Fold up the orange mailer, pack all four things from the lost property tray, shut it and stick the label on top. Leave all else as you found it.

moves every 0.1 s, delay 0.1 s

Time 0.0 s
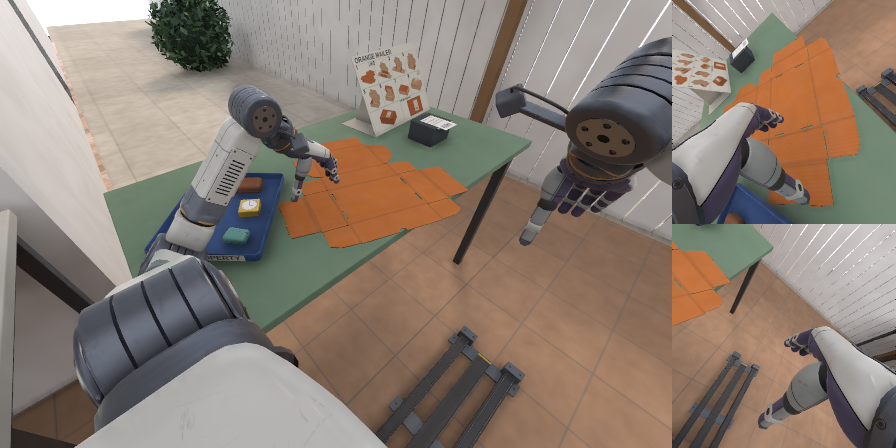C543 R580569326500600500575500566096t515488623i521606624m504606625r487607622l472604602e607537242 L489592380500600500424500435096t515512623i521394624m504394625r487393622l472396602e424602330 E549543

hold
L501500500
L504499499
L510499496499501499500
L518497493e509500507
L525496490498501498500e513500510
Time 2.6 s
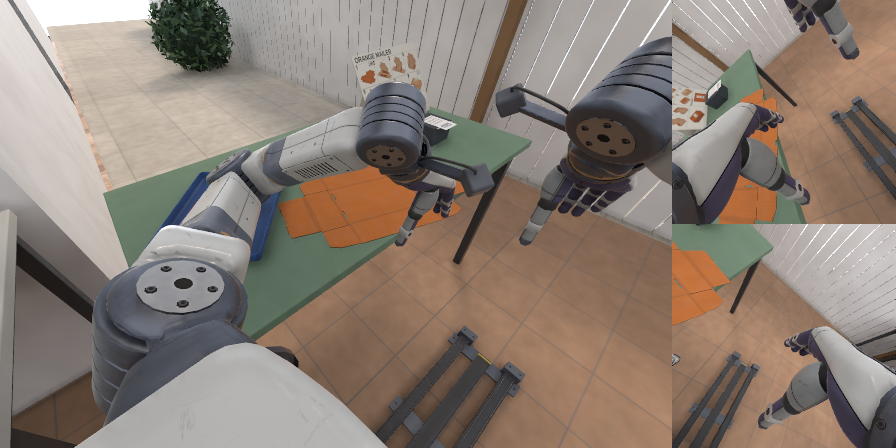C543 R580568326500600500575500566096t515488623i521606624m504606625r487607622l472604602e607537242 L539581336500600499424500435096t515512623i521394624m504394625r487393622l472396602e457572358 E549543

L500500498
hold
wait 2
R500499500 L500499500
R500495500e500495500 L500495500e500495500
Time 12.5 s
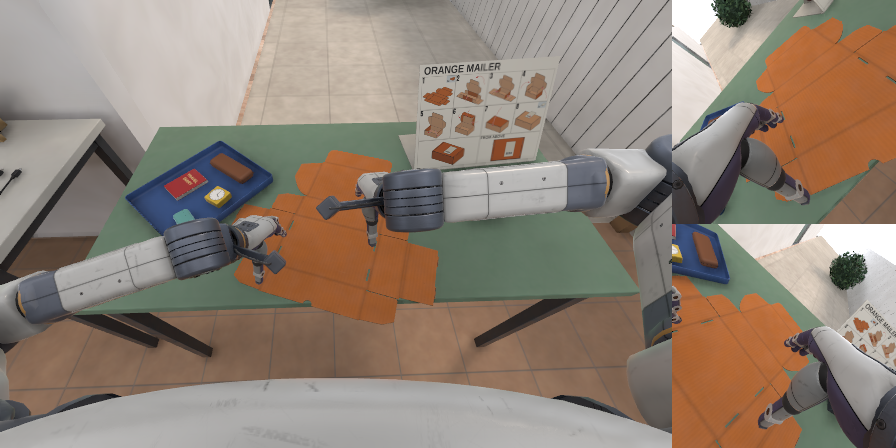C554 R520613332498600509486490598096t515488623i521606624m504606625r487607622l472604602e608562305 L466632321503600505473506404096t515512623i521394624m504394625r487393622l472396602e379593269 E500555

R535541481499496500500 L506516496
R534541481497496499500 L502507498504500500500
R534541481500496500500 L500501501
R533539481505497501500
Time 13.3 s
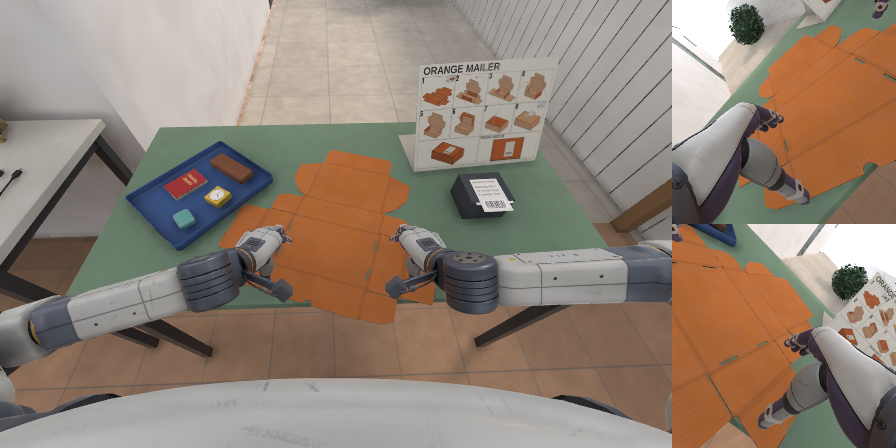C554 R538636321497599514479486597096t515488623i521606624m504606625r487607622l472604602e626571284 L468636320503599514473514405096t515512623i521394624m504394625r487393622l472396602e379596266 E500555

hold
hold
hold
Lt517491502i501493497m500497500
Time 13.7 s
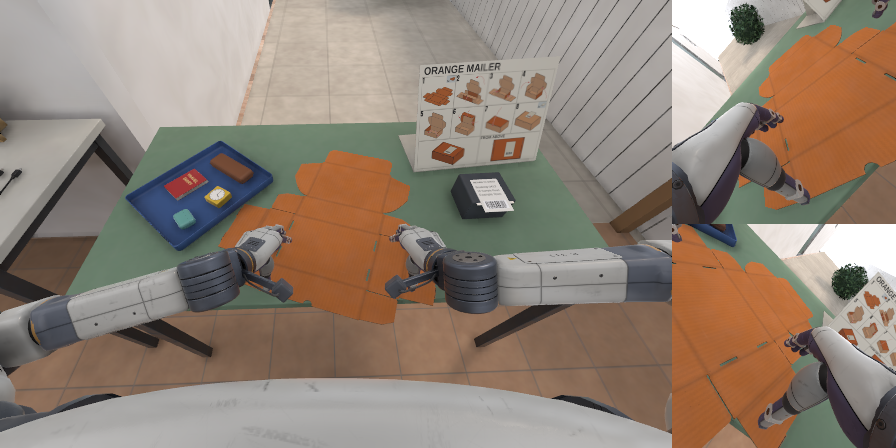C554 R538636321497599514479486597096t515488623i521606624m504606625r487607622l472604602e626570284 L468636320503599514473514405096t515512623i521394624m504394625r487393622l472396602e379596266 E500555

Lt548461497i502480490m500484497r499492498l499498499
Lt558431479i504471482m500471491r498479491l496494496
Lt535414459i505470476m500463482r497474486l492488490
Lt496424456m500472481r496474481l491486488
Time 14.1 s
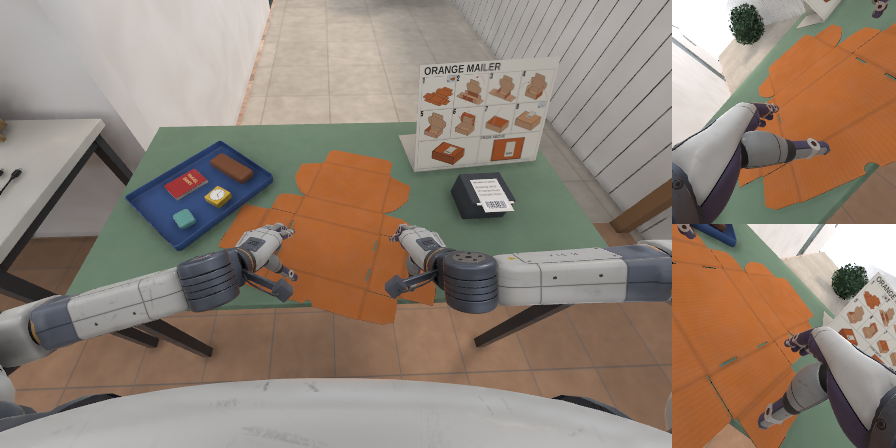C554 R539636321497599514479486597096t515488623i521606624m504606625r487607622l472604602e626570283 L468636320503599513473514405075t573460612i524370611m504369619r486378616l469392600e380596266 E500555

Lt481454472l492487487
Lt483479487m501494493r498492492
Lt492492495r499496496
Lt494496497
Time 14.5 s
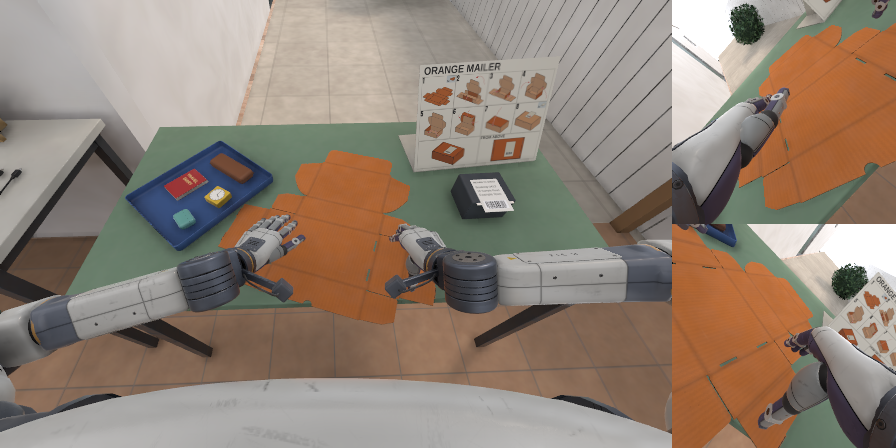C554 R538636321497599514479486597096t515488623i521606624m504606625r487607622l472604602e626570283 L468636320503599514473514405029t559398575i527360601m505347602r482356599l460377586e380596266 E500555

Rt517509502i501507497m500503500r500501500 Lt496498500l500499499
Rt548539497i502520490m500516497r499508497l499502499 Lr500499499
Rt558569479i504529482m500529491r498521491l496506496 Lr500499498
Rt535586459i505530476m500536482r497525486l492512490
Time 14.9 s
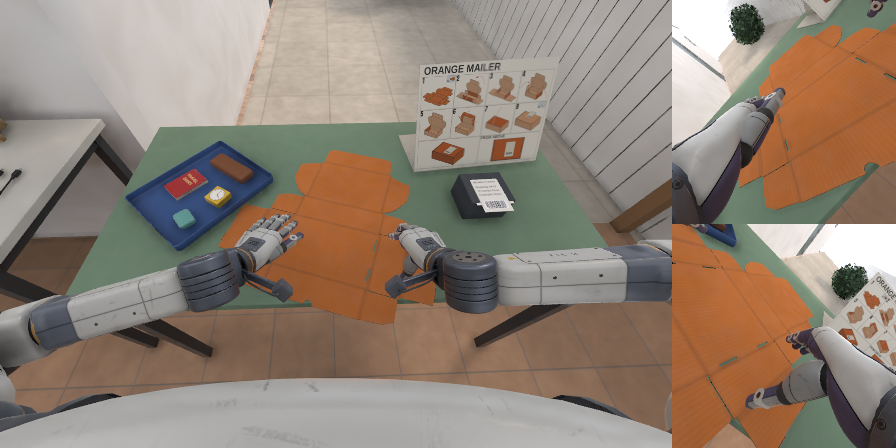C554 R538636321497599514479486597085t564525619i523624615m504624622r486617618l470607601e626570283 L468636320503599514473514405028t556396575i527360601m505347602r482354597l460377585e379596266 E500555

Rt497576456m500528481r496525482l491514488 Lt501500500
Rt481546472m501514489r497516487l492513487 Lr500499498
Rt483522486m501507493r498510490 Lt499500500
Rt491508494
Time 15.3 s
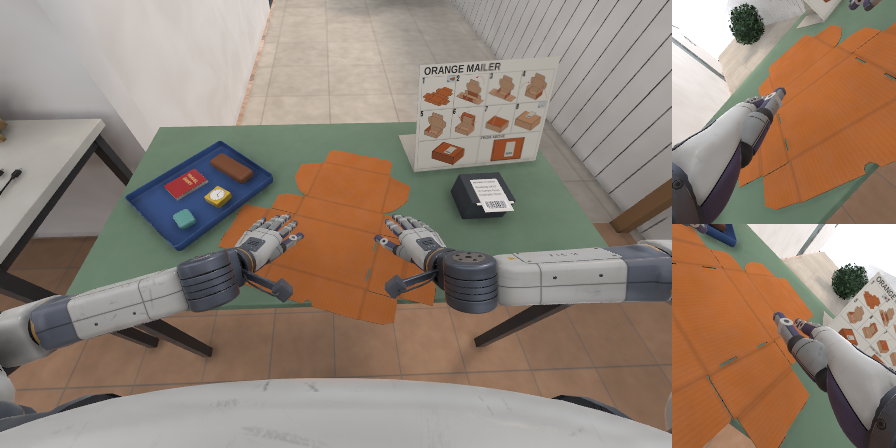C554 R538635321497599514479486597031t562600576i527640601m505652604r483643600l461622587e626570283 L468636320503599513473514405028t556396575i527360601m505347602r482357600l460377585e379596266 E500555

R500503500t494503499r500502498 L500503500
R501517500t496501501l500501499e498505501 L501517499r500497497
R501534500e495513501 L502534499t501500500
R502545500e493519500 L502545499r500497497
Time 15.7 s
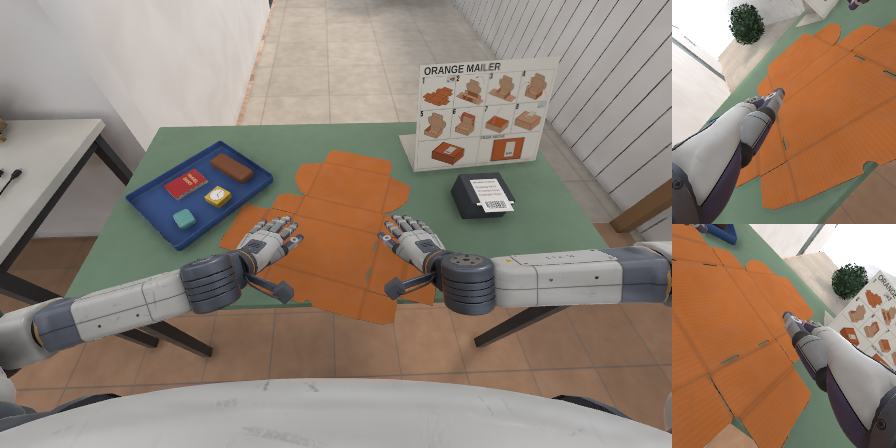C554 R539641321497599514479486597028t556604575i527640601m505654602r482645597l460623585e625573284 L468642320503599513473514405028t555396575i527360601m505347602r482355598l460377585e380598264 E500555

R501546499e492521500 L502545500r500498497
R501539499 L502538499
R501530500 L501529499
R501523500 L500522500r500499498
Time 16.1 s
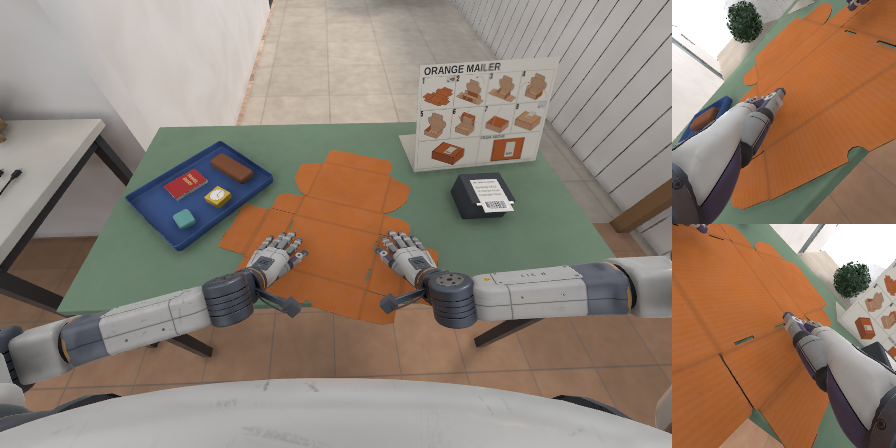C554 R539657321497599514479486597028t555604575i527640601m505654602r482645598l460623585e623580283 L469657320503599513473514405028t556396575i527360601m505347602r483356599l460377585e383603260 E500555

R500519500 L500518500r500499498
R500517500 L500517500500500499500
R500515500 L500516500
R500511499i500502497m500499501 L500512500m500501502r500498497
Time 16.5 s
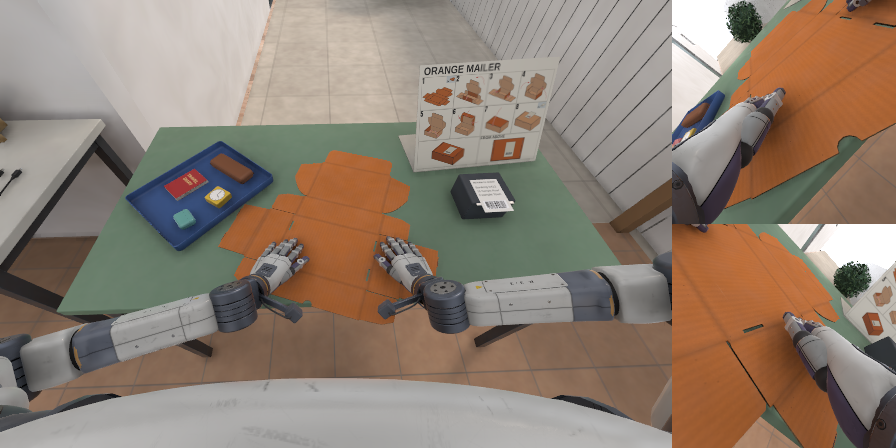C554 R539663322497599515479484596030t555604575i526642598m505655600r482645597l460623585e621583283 L469663321504599515473515405029t556396575i526358599m505346600r483356599l460377585e384605259 E500555

Ri500501498r500500499 Li500498497m500501502
Ri501501498m500497504 Li501499497m500502503r500499498
Rr500499501 L499506501r500499498
Ri502500498m500496505 Li501499497r500499498
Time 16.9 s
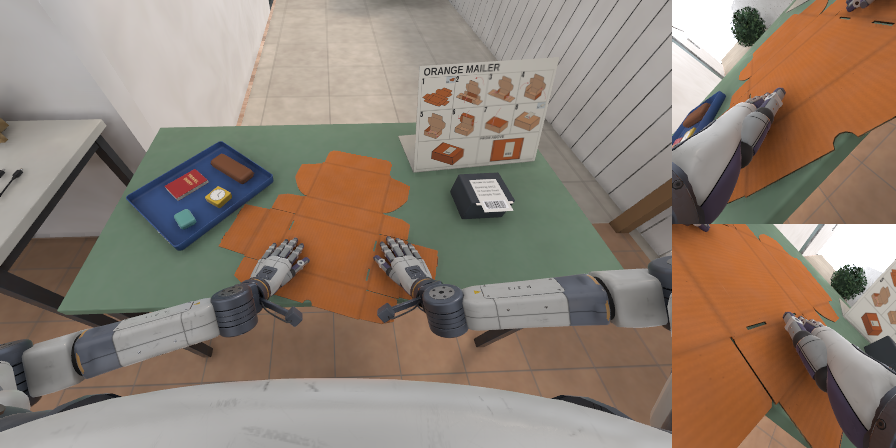C554 R539664322496598517479483596031t555604575i526644596m504656598r482646596l460623585e621585283 L469663321505598517473518405031t556396575i526357598m504345600r482355598l460377585e384606258 E500555

R501506501i502500498m500495506 L499506500i501499497r500500498
R502508500i502500498r500498502 L499507500i501499497r500500497
R504509502i501497502m501494507 L501508500i501499497m500503504
R508508508i502500498r500498503e501493504 L505507501496499501500i501501499
R512508515495499499500i501498500m500493508 L510506502496498501500i501501498r500499497
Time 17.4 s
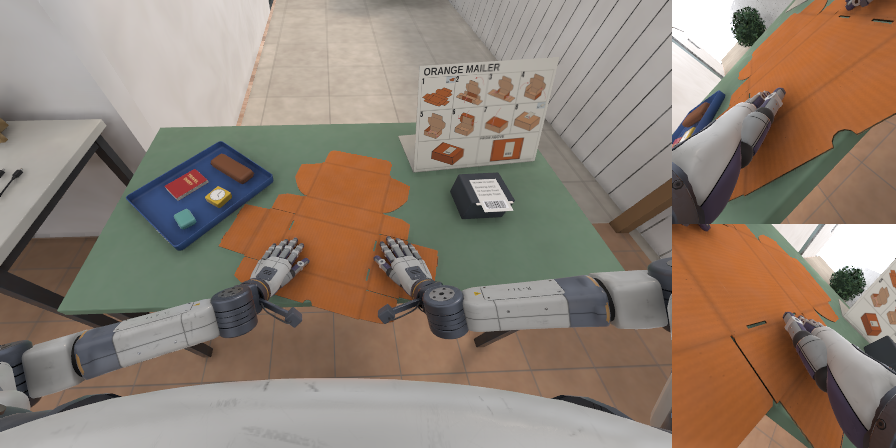C554 R539664322496598518479481596031t555604575i527644596m505656599r483646596l460623585e622584283 L469664321505598517473518405032t556396575i527355594m504343597r482354594l460377585e385606258 E500555

R515508523495498499500i501501496m499493508 L514505503496498501500i501501499m501506507r500501501e513509512
R515507527494498499500i499501496m498492509 L515504504496498501500i501501501r500502503
R513506529494498499500i499501498m497491510r499498502 L514504505496498501500i501500502m503507508
R509506530i499501499m496490511 L511505505496498501500i500501503m504508509r501502504
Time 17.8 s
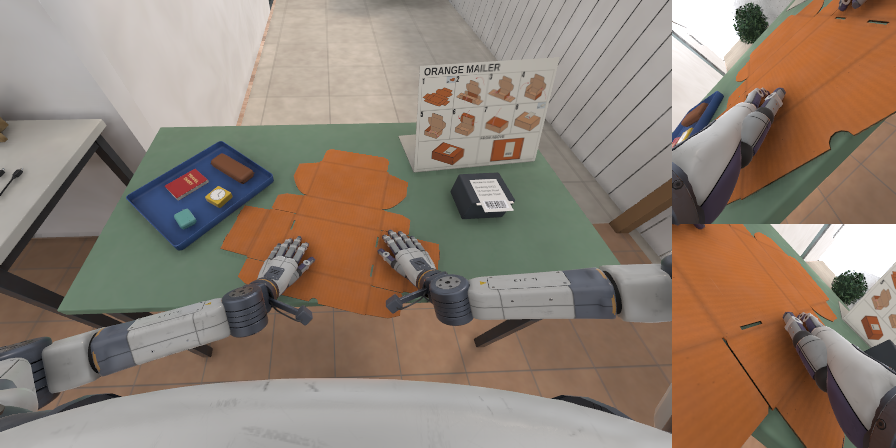C554 R543664330496598518475481595032t555604575i528645592m507657598r483647596l460623585e623580284 L474664322504598517477517404032t556396575i527356593m502342597r482354594l460377585e389610261 E500555

R505507530495499499500i499500501m496489511r499497503e493491515 L507505505496498501500i500502503m504509510
R501507528495499499500i499500502m496489512r499496504 L503505504496498501500m504509510
R499507524495498499500i500499503r500496504 L501506504i500499500r501502504
R498507517i500498504 L500506503496499501500i499499500m503509509
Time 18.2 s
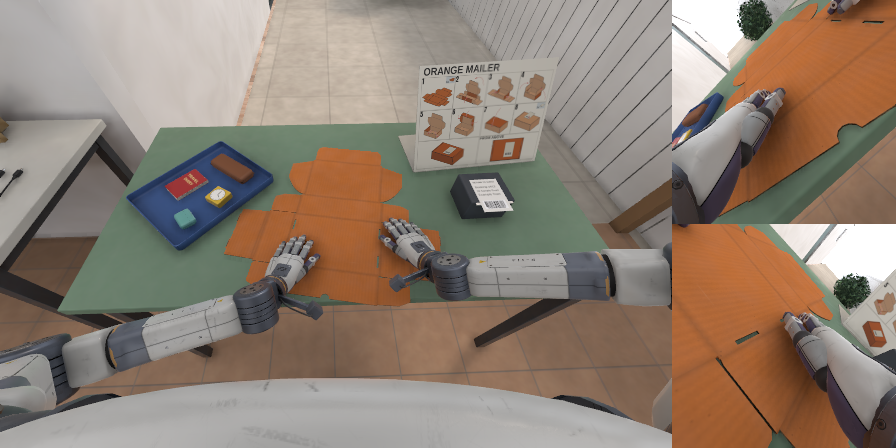C554 R544664341496598518472481594032t555604575i527646593m504655599r482645597l460623585e621579288 L476664323504598517480518404031t556396575i528356595m504344598r483354596l460377585e392612262 E500555

R499507509494500500500m499489512r501497504 L499506502i499500501m502509510r500503504
Ri500498502m500488512r501497504 Li499502503r499503503
Ri500497503
Ri500498501m501488512r501498502 Lm500510511
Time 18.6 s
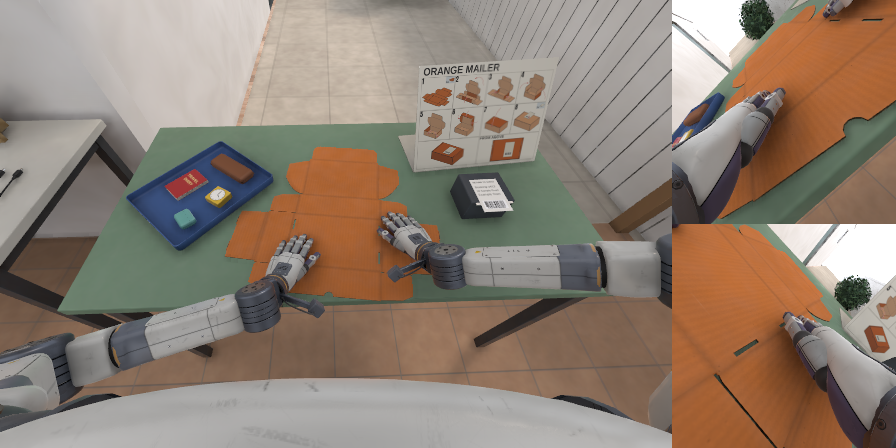C554 R544664344495598519472481594030t555604575i527644597m503654601r482644598l460623585e620579288 L477664324503598518481518404031t556396575i527355595m506345599r483354597l460377585e392612263 E500555

R501509500i500500499
R499508499494503499500 L496507499495503501500m500510511r498503503
R498507499494505499500i499499501m501489511r501499501 L494508499495505501500m500511512
R498507503i500500501 L496508500m500512512
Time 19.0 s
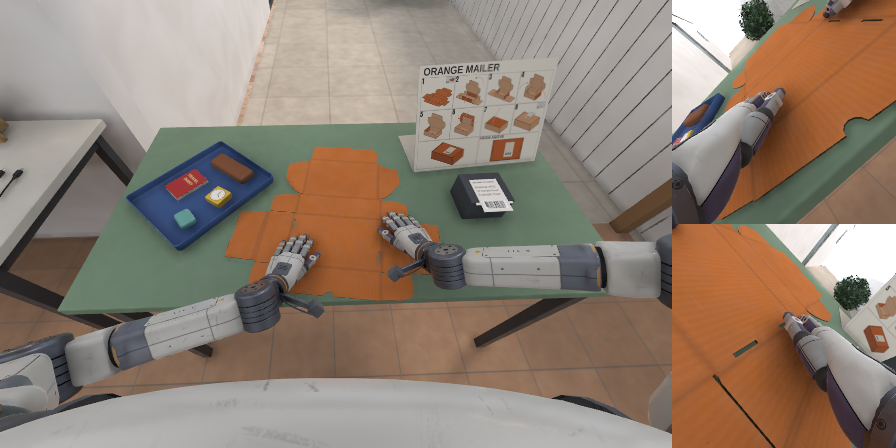C554 R543664344495598519474480595030t555604575i527643596m504654601r482644598l460623585e620579289 L476664324504598518478518404031t556396575i527356596m505345600r483355597l460377585e390611262 E500555

R500507509m501489512 L500508501m500512513
R502507515494499499500 L503508502495499501500i500502502m500513513
R502508519 L505508504495498501500m500513513
R502508520494499499500m500490510r500500501e492491514 L505508504m501513513r500502503
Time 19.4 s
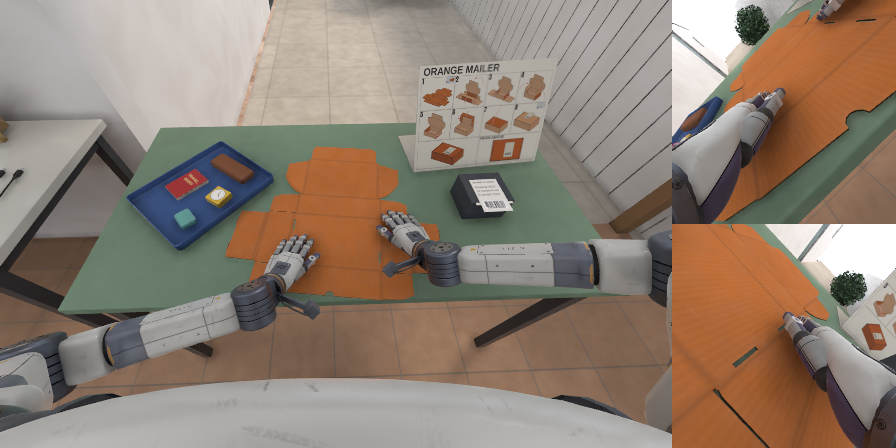C554 R543664348496598519475481595030t555604575i527643597m505654602r483644599l460623585e618579291 L476664325504598518477519405030t556396575i526357597m504346601r481356598l460377585e392611263 E500555

R501506516494499499500m499490510 L504507503494499501500r501502503
R502499510r499500500 L502500502r501501502
R502491505m498490510 L501491501r501501501
R502483502m498490509r500501498 L501483501i500499499m502512512r501501501
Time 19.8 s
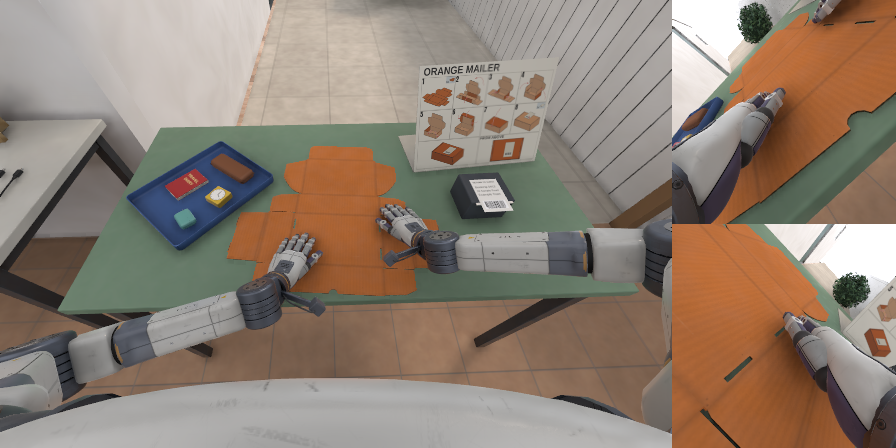C554 R543662352496598517474482595029t555604575i527643597m506651604r482644599l460623585e618576292 L478663325504598518478518404029t556396575i527357598m503348603r482356599l460377585e393612264 E500555

R501476501m498491508 L500476500r501499498
R500466500m498494505e506476502 L500466499m502505504e496490513
R499458500m500507494e508472501 L500458500499500500500m500494494r500498498e496489515
R500454500m500509492e509471499 L500455500m499490490e497489516
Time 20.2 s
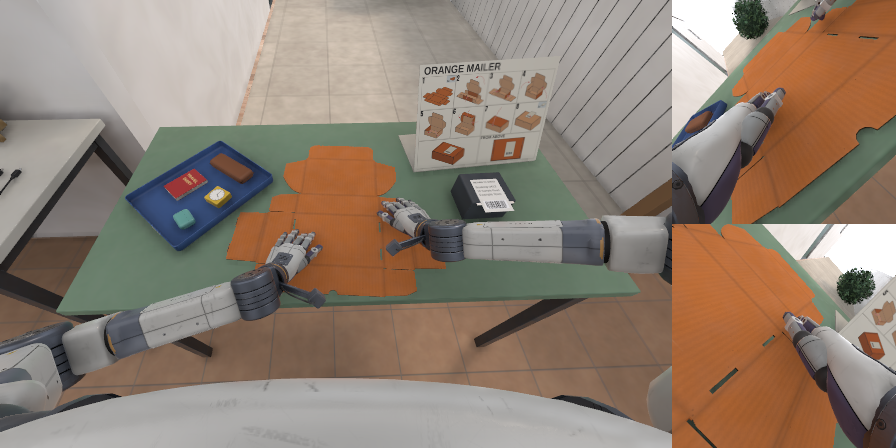C554 R543652351496599514474485595024t555604575i527643597m503642613r483645597l460623585e620568292 L478652324503599514478514404024t556396575i527356597m506358613r483356598l460377585e391609267 E500555

R500457500m501508492e508474497 L500457500m499491491e499491515
R500471500m501505494 L500471500m499495495
hold
hold
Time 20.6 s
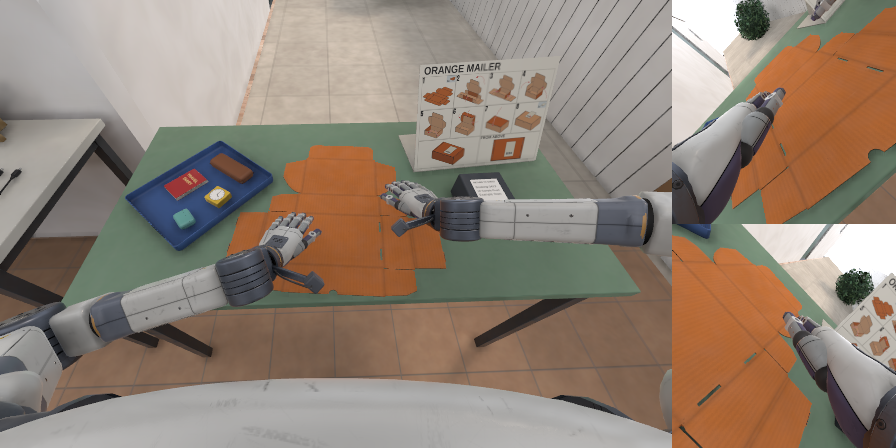C554 R543638351496599514474486596029t555604575i527643597m504653603r483645597l460623585e622561292 L478638324503599514478514403030t556396575i527356597m504347602r482355598l460377585e391606271 E500555

hold
hold
L500500500
Lt503502500i500502502m500501501
Lt518518511i496510510m499523517r500509508l500501501
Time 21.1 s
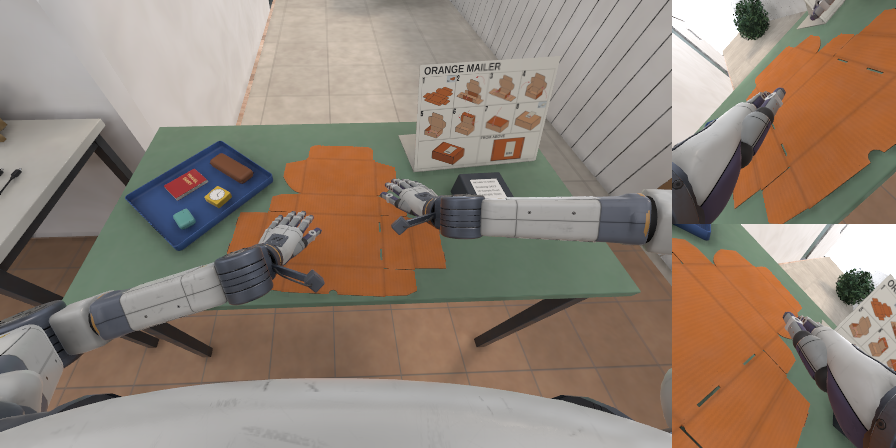C554 R543638351496599513474486596030t555604575i527643597m505654602r483645597l460623585e622561292 L478638324503599514478514403030t556396575i527357597m504347602r482355598l460377585e391606271 E500555

Lt521547529i492522519m499570521r502545523l502521515
Lt499575544i490530522m501599488r506589505l511563514
Lt456588538i493522514m503576457r507587465l517578484
Lt446568520i497517508m502534454r505552450l513554460
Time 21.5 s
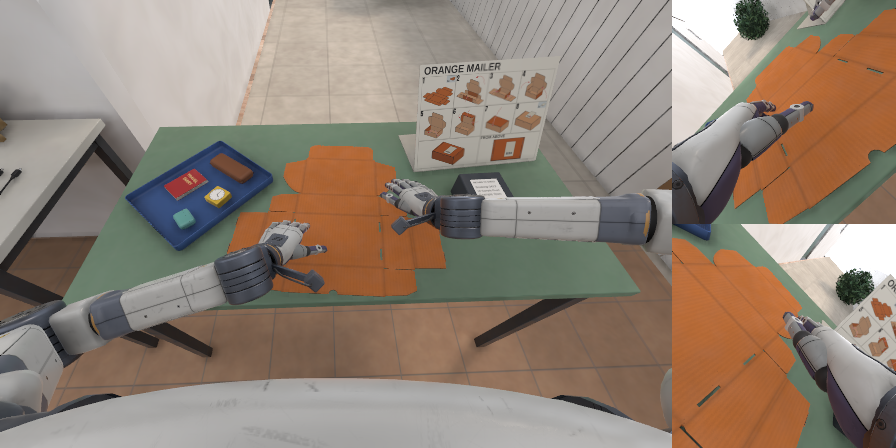C554 R543638351496599513474486596030t555604575i527643597m505654602r483645597l460623585e622561291 L478638324503599514478514403030t571456613i517382618m505440610r487430615l468425603e391606271 E500555

Lt457539503l511519466
Lt481517497
Lt491507498m500501498r500500494l502500494
Ll500499496
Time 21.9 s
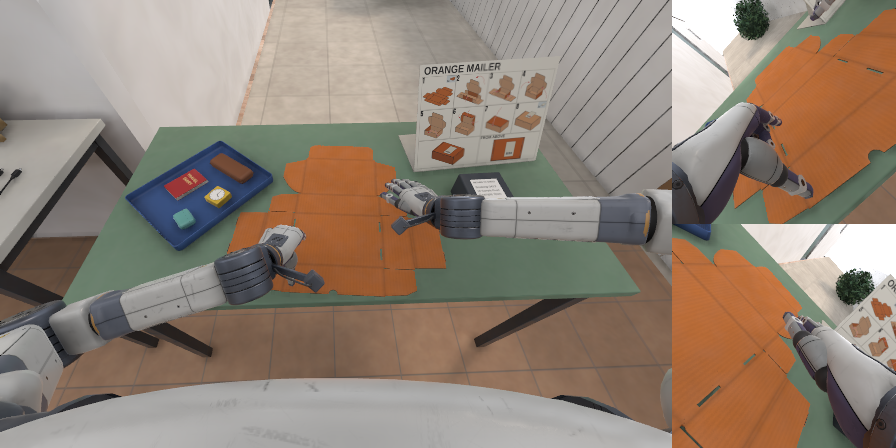C554 R543638351496599513474486596030t555604575i527643597m505654602r483645597l460623585e622561292 L478638324503599514478514403068t518510624i516398625m506456575r490460570l479462563e391606271 E500555

Rt506497502i499498503m500497503
Rt521476515i495488512m499474518r500488511l500499501 Ll500500499
Rt519447533i491475521m499421518r502443523l504471518
Rt491421544i490468521m501400480r506406498l513431510
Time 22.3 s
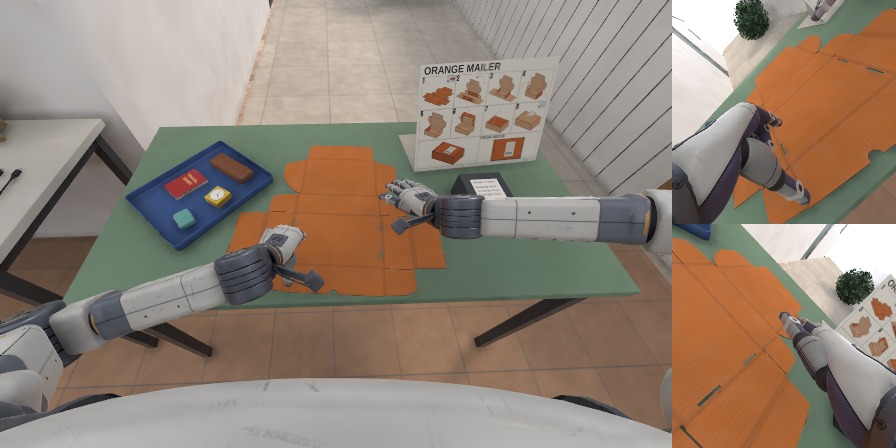C554 R543638351496599513474486596030t570590583i523635606m504634616r483636606l460621587e622561292 L478638324503599514478514403070t516512623i516398625m506457574r490460566l479461560e391606271 E500555

Rt447412534i494475513m503427452r507416456l517423478
Rt447437516l511451460
Rt465466500
Rt489486497r501499493l504499489
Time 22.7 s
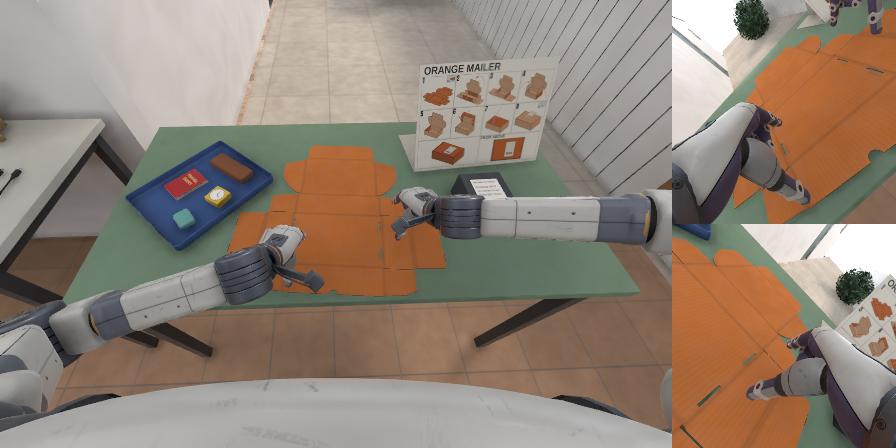C554 R543638351496599513474486596062t526496625i516603625m506544577r490540572l477539569e622561292 L478638324503599514478514403070t515512623i516398625m506457574r490460566l479461560e391606271 E500555

Rt492495498m500500499r500501495l502500495
Rl501501496
R501500500500499500500t496503501i500501500l500501497 L500500501500501500500t500497501i500499500
R502501504500495500500 L496502510500506500500t500496501i500504501m500500499r500500499
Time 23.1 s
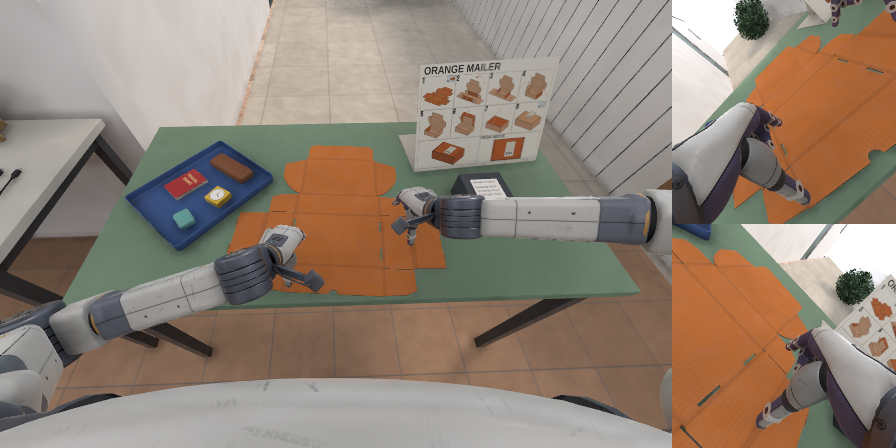C554 R543638351496599513474486596070t516488623i516602625m506544575r490540566l479539561e622561291 L478638324503599514478514403070t515512623i516398625m506457574r490460566l479461560e391606271 E500555

R503503509500489500500t499505501i499499500 L491503520500512500500t499497501i499502501m500500499r499500500
R503505512500485500500t500506502i500495502m500500499l500500499 L488504528500516500500t499496501i499502500m501500500
R504505513500484500500t500504500i500497500 L488504529500517500500t500495501i500503500m500500501
R504504513500485500500t500504500i500497500 L488504529500517500500t500493502i500504501m499500500r500500499
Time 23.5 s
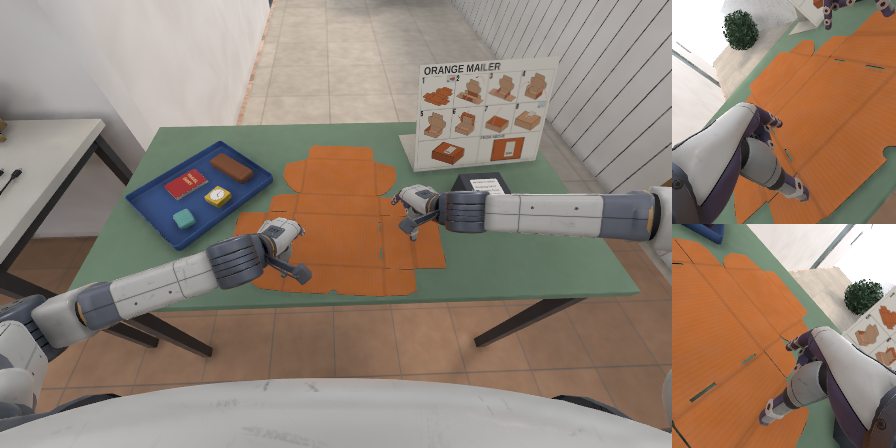C554 R544639355495599513461486591062t515494625i515599626m506544574r490540566l479539559e623558291 L475639332505599513463514408062t515507624i515403626m507457574r490460566l479461560e385598273 E500555

R504504513500485500500t500502500i500500499 L487504528500518500500t500498500i500496499m499500500r501500500
R504504513500485500500 L487504528500518499500t500499499i500496498
R504504513500484501500t500505499i500499498 L487504529500517499500t500495499i500502499
R503504513500484501500t499500500i500503499 L487504529500517499500t500498499i500505499
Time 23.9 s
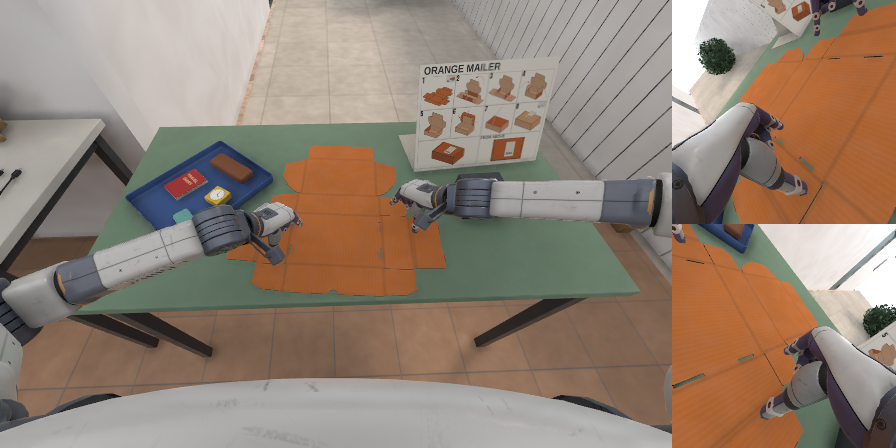C554 R545641359492599511443486581056t515498625i515593627m506544574r490540566l479539559e621553294 L470641343508599511443514419056t515502625i515405627m506457574r490460566l479461560e381590276 E500555

R503504513500484500500t500510502i500491501m500500498r500500498l500500498 L488504529500517500500t500497500e498477517
R503504513500485500500t500502499i500499499m500500501r500500501l500500501 L488504528500517500500t500496499i500501497
R504503514501487500500t500504497i499494494m500500501r500500501e472475522 L489503527500516500500t500495497
R504503513500487500500t500503493i500497492e478486516 L489504526500516500500t500495495i500504493
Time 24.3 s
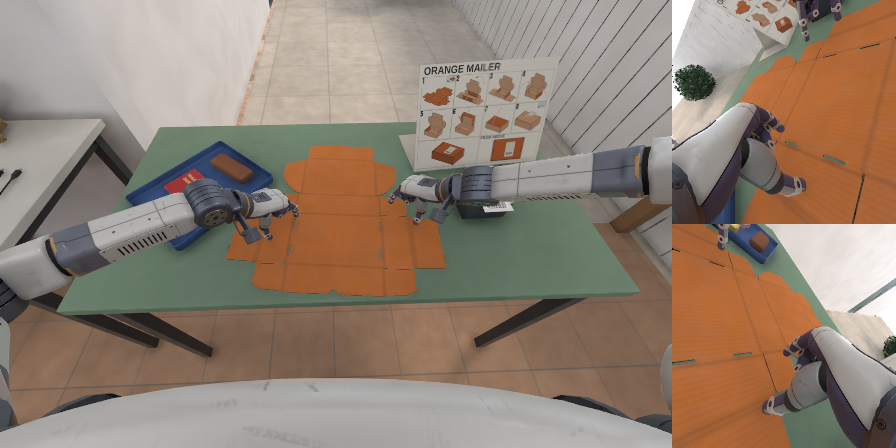C554 R546643364490599510427486567047t515504625i515589626m506543574r490540566l478539559e611541303 L465643353510599509426513434048t515497624i515411625m506457574r490460566l479461560e381583282 E500555

R504504511500485500500t500503494i500497492e484498512 L489503527500516500500t500496493i500505492
R504505511499484500500t500503493i500497492e486505511 L488504528500517500500t500497494i500504492
R504506512499484500500t500505491i500496492 L488504529500518499500t500495494i500503496
R504505513499485499500t500506491i500495493 L488504529500518499500t500491498i500507500m501500499r500500499l500500499
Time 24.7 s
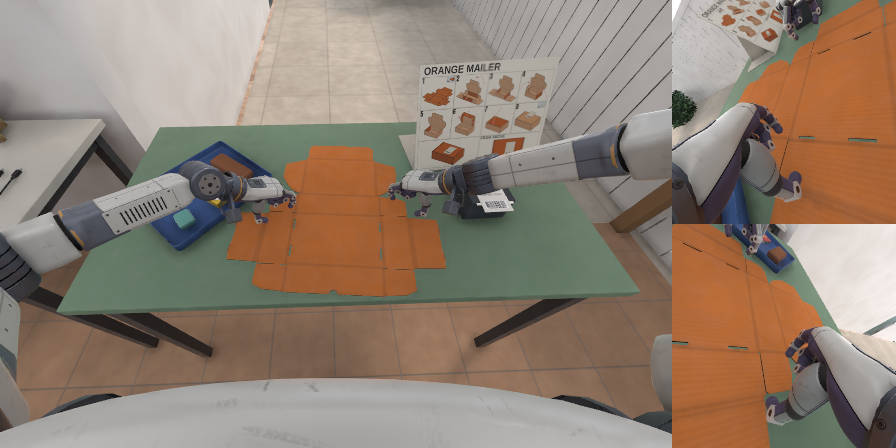C554 R548644369488599508416486552040t515508617i515583615m506544574r490540566l478539560e605542308 L461644364511599506414513451039t516491616i515417616m506457574r490460566l479461560e386582289 E500555

R503504513500485500500t500506492i501495494e488513509 L488504529501518500500t500497495i500504493m501500500r499500500l501500500
R503504513501485500500t501505495i501496497e491518507 L489504529501518500500t500498493l500500501
R504506512500485500500t501504497i501497498e492523506 L489504529501517500500t500499493i500500493l500500501
R501511510500488500500t500503499l501500499 L494510522500514500500t501498496i501503498
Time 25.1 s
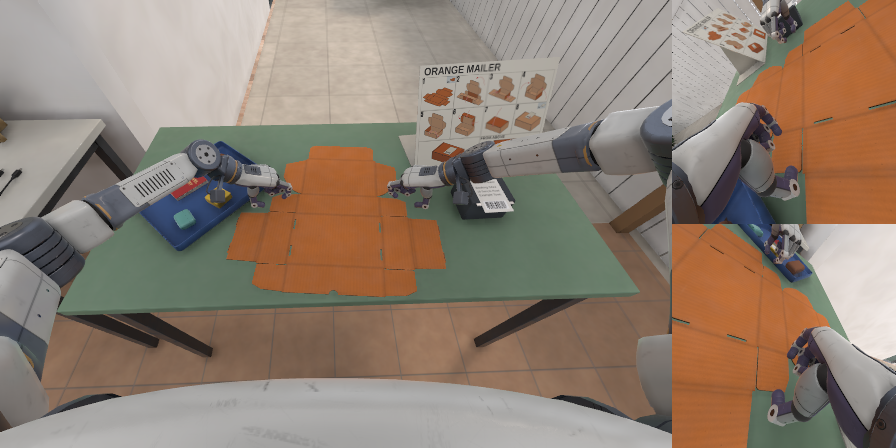C554 R549646374487599505407486534029t516516607i516577608m506544574r490540566l478539560e600548311 L457646375514599504405514473031t515485609i516422609m507457574r490460566l479461560e397585298 E500555

R496520507500492500500t500507498i501493498m500500497r500500497l501500498e490529505 L500518514500509500500t500499500i500501500
R493525503t500501500i500499500m499500500r500499500l501500500e493529502 L505525505t501493499i501506498m500500499r500500498l500500498
R494526501m500500501r500500501l500500501e496531500 L505526501t500498499i500501499m499500500r501500500l501500500
R494518501l500500501e497521499 L506519500t501496499i501505499m500500499r500500499l501500499
